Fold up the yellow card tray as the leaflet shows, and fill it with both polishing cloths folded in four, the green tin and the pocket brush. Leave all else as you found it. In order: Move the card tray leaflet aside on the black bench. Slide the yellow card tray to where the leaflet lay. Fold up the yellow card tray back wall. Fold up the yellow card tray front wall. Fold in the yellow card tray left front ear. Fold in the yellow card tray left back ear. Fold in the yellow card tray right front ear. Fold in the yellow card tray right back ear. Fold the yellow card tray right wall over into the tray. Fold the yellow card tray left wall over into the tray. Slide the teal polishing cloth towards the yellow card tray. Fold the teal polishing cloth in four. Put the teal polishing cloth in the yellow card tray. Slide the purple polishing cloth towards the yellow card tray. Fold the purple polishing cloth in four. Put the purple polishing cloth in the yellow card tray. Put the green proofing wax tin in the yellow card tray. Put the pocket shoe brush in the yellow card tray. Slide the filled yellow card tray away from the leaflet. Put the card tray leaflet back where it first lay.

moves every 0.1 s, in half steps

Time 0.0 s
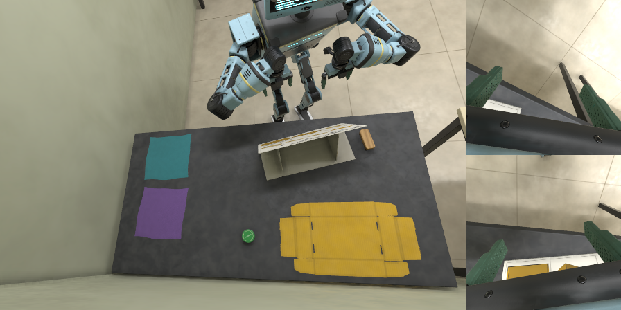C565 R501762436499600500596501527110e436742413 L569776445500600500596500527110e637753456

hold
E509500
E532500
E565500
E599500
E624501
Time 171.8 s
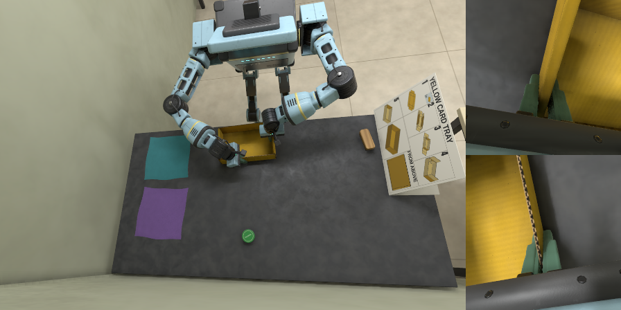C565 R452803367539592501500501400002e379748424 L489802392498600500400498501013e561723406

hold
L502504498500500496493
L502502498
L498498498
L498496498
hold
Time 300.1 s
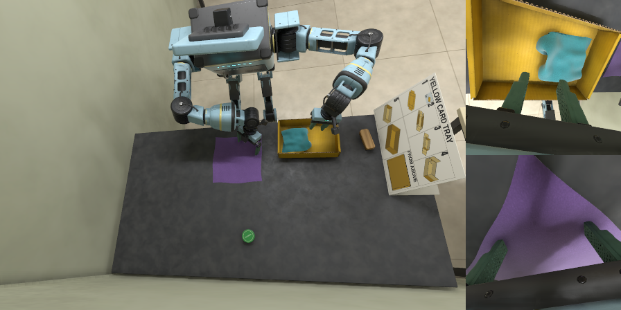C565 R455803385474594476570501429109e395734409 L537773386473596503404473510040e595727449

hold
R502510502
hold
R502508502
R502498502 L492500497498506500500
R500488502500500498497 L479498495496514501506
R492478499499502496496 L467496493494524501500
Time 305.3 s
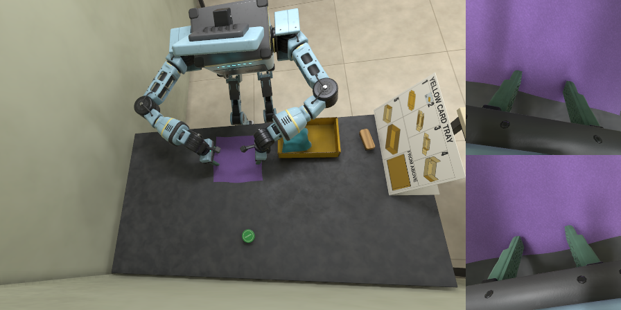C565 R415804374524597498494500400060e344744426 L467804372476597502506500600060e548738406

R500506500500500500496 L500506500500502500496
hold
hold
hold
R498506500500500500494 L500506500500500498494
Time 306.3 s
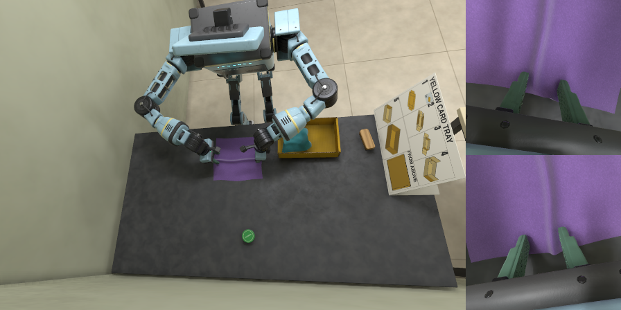C565 R415804375525597498494500400042e344744426 L467804373476597502507500600042e547737406

hold
hold
R500506500500500500493 L500506500498500500493
hold
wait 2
R498506500500500500493 L500506498502498500493
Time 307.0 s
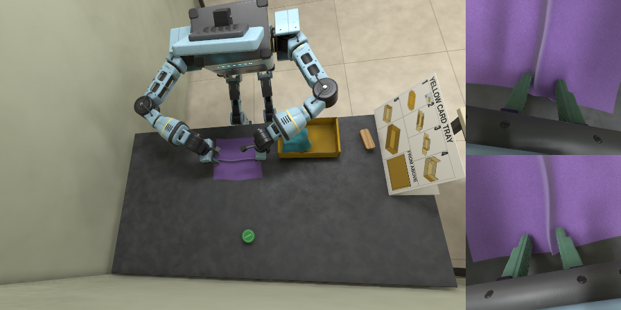C565 R415804375525597498494500400035e344744426 L467804373476597501507501600035e547737406

hold
L500506500500500500500
hold
R500506498500500502493 L502506500500500500493
hold
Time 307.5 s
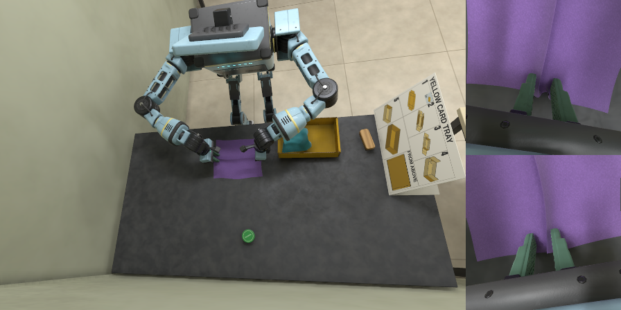C565 R415804375524597498494500400022e344744426 L467804372476597501506500600022e547738406

hold
hold
R498506500500500500492 L500506500500500500493
hold
hold
hold
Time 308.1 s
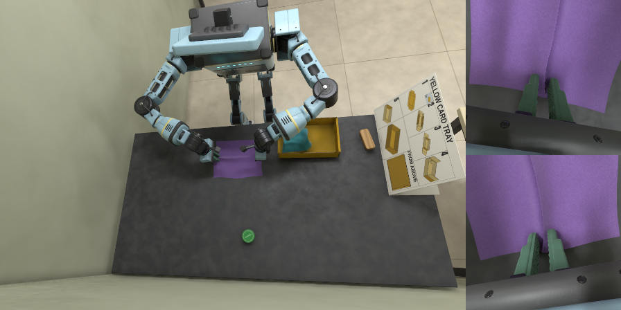C565 R416804374524597498494499400014e344744426 L467804372475597501506501600015e548738406

R498506500502500500495 L502506500502500500494
hold
hold
L502506500500500498500
R498506500500500502495 L502506500500500498495
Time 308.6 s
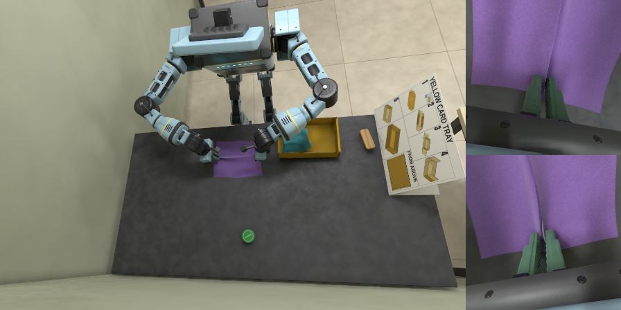C565 R416804375525597499494500400003e344745426 L467804372476597501506500600003e548738406

R498506500500500502495
hold
hold
hold
R498506500500500500490
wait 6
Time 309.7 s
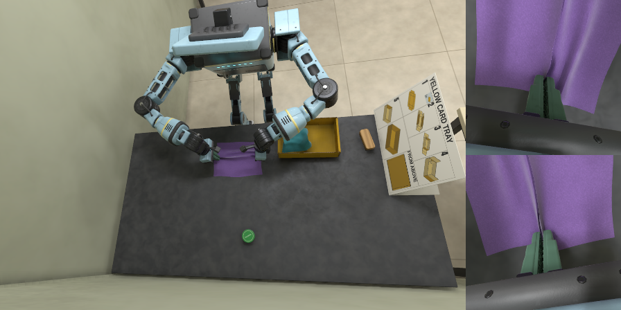C565 R416804375525597498494499400003e344744427 L467804372476597501506501600003e547738406

R498506498500500502515 L502506502502500500514
R498506498500500502507 L502506502502500500507
hold
R500506502502500500500 L500506500
hold
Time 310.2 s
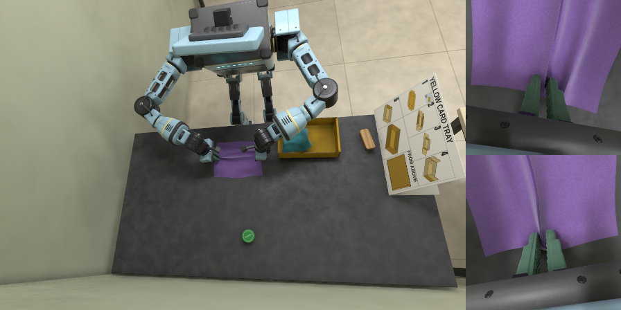C565 R415804374524597498494499400010e344744426 L467804372475597502506500600010e548738406

hold
hold
hold
hold
hold
hold
hold
hold
hold
hold
hold
hold
hold
hold
hold
hold
hold
hold
hold
hold
hold
hold
hold
hold
hold
hold
hold
hold
hold
hold
hold
hold
hold
hold
hold
hold
hold
hold
hold
hold
hold
hold
hold
hold
hold
R500506500500500500509 L500506500500500500509
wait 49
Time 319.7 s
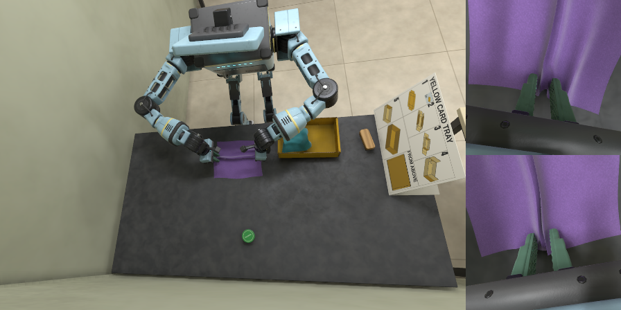C565 R415804374525597498494499400019e344744426 L467804372476597502506500600019e548738406

R498506502502500500509 L500506500500500498509
hold
hold
hold
R500506500500500502509 L500506502500500500509
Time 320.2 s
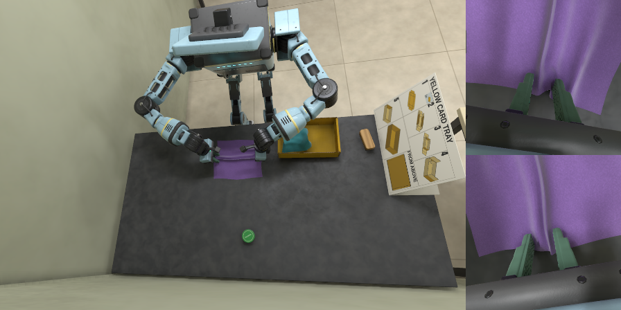C565 R415804374525597498494500400028e344745426 L467804372476597501506500600028e547737406

hold
hold
hold
R500506500500500500509 L500506500500500500509
hold
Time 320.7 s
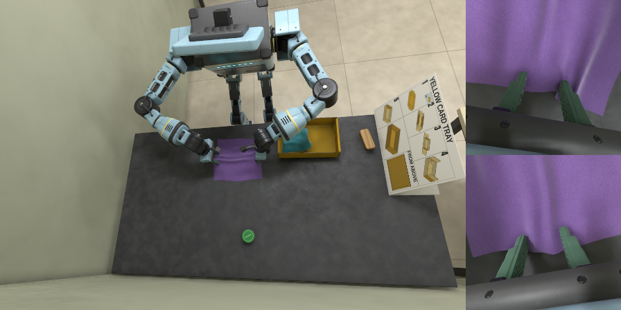C565 R415804374524597498494500400046e344744426 L467804372476597501506501600046e547737406

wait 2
R500506500500500500509 L500506502502500500509
hold
L500506500500500500500
hold
R498506502500500500507 L500506500500500500507
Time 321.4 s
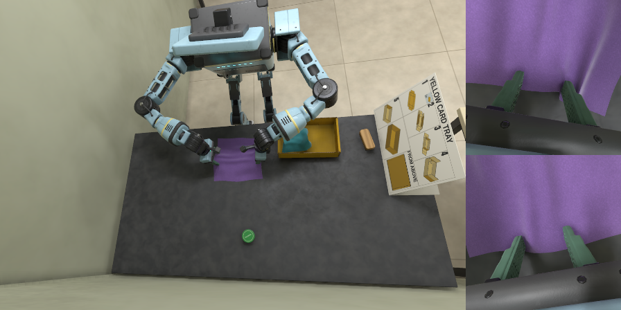C565 R415804374524597498494500400054e344744426 L467804372476597502506500600055e547738406

hold
L500506502
R500506500
R500506500500500500505 L500506500500500500504
hold
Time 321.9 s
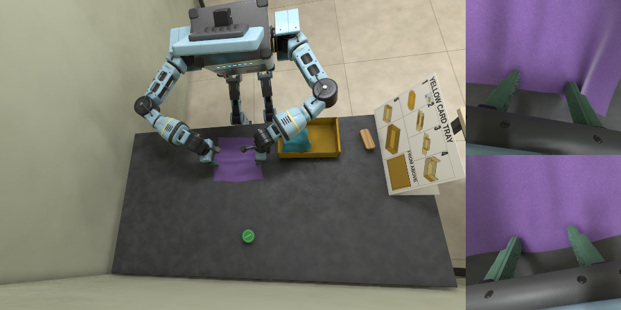C565 R415804374525597498494500400066e344744426 L467804372476597502506500600065e547738406

hold
hold
R500496502 L500492502
R500486502500500500490 L500482502500500500490
R500482500500500500490e500484498 L494478503498500500490
R502486502500500500474 L491484507498500500478
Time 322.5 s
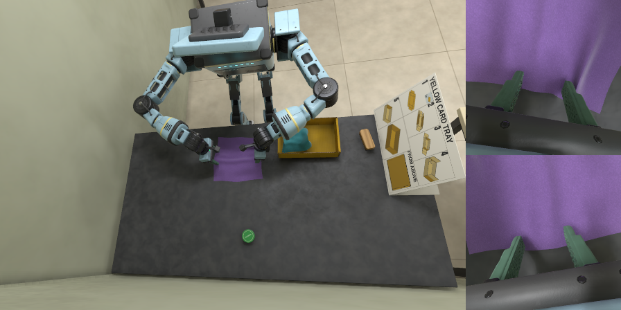C565 R415801375524597498494500400055e344743426 L466801373476597501506500600056e548736406

L490492512500500500500
R504498501 L489500510
R502506502 L493508505
R502512500 L496514503
R500514500 L500514500
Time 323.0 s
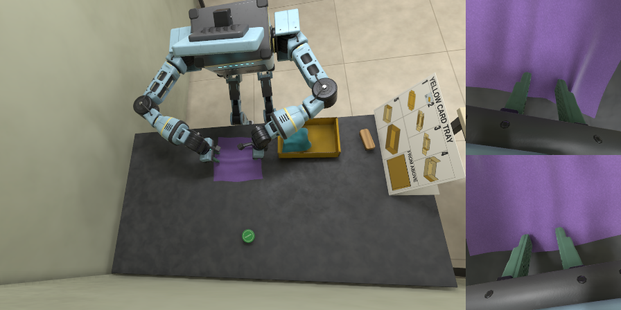C565 R416802375524597498494500400035e344743426 L464802375476597502506500600035e547737406

R500512500 L500512500
R500512500 L500512500
R500510500 L500512500
L500508500
hold
hold
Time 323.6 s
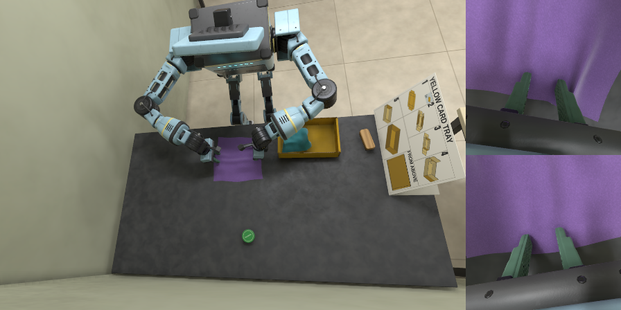C565 R416804375524597498494500400035e344744426 L464804375476597502506500600035e546738406

R500506500500500500496 L500506500500500500496
hold
hold
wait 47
R500506500500500500493 L500504500500500500493
hold
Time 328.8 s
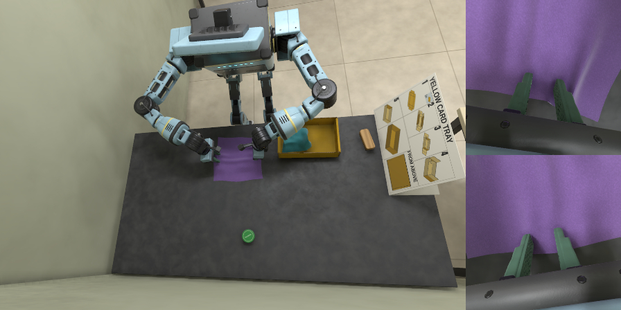C565 R416804375525597498494500400029e344744426 L464804375476597502506500600029e547738406

hold
hold
R498506500500500502494 L502506498500500500494
hold
R500506498
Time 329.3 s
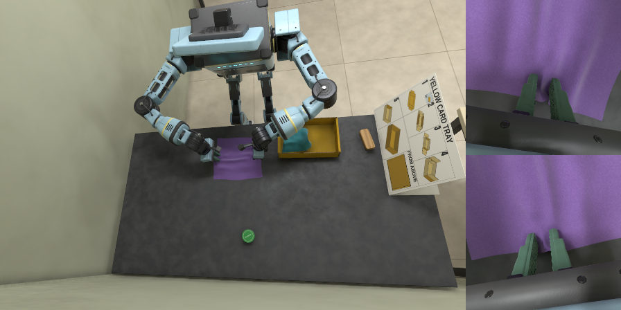C565 R416804375524597498494500400018e344744426 L464804375475597501507500600019e547738406

L500504500
R500506500500500500494 L500506500500500498494
hold
hold
hold
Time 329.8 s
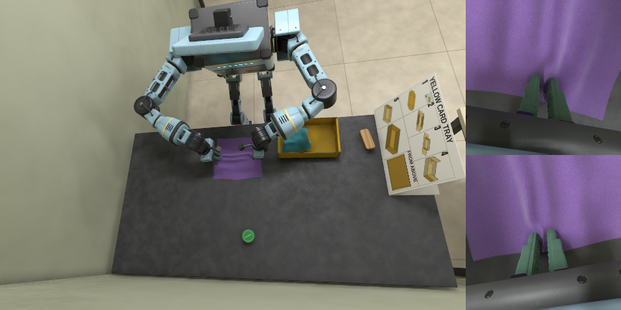C565 R416804375524597498494500400012e344744426 L464804375476597501507500600013e546738406

R500506500500500500496 L502504500500500500496
hold
L500506498500500500497
hold
R498506500502500500495
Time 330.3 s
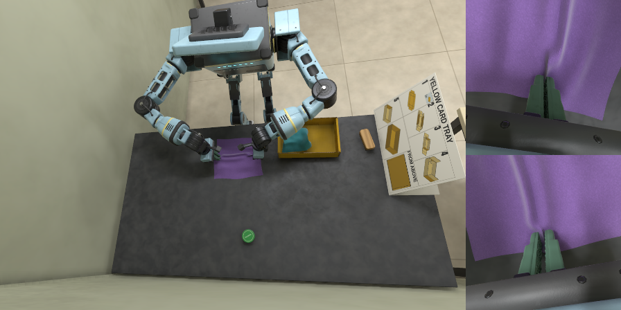C565 R416804375524597498494499400002e344744426 L464804375476597501507501600002e546738406

hold
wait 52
R498500498 L500500500
R498494498 L500494500
R500486498 L500484500e500484500
R500478500 L502476500
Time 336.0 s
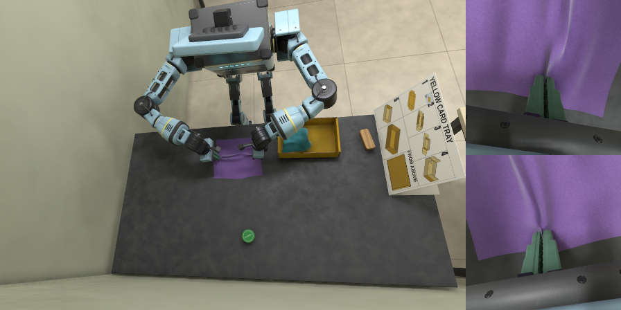C565 R416803375524597499494500400002e344743426 L464803375476597501507500600002e546737406

R500466498 L502464498
R498458498 L502458498
R497454496 L502454498
R497454496 L499452496
R499452492 L501452492
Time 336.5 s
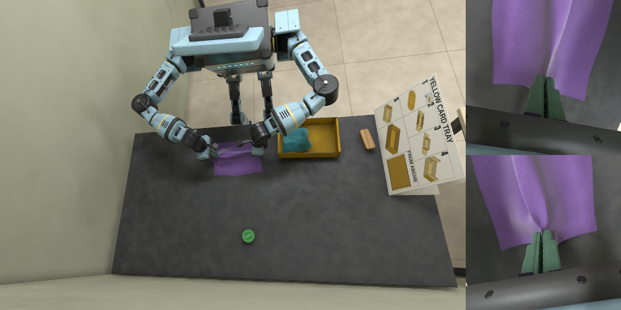C565 R416792374524597499494500400002e344738426 L465792374476597501507501600002e547731406

R497456490 L501454490
R498458484 L500458486
R497458480 L499458482
R497458478 L499458480502500500500
R497460476 L501458478
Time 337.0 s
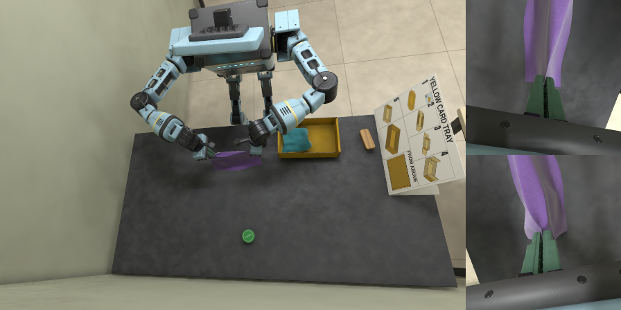C565 R415781371525597499494500400002e346733424 L465781370476597501507500600002e545726406

R496462474 L501460476
R499462476 L501462476
R497468480e515476492 L501470480
R498478486 L500478484
R499488492 L501488492
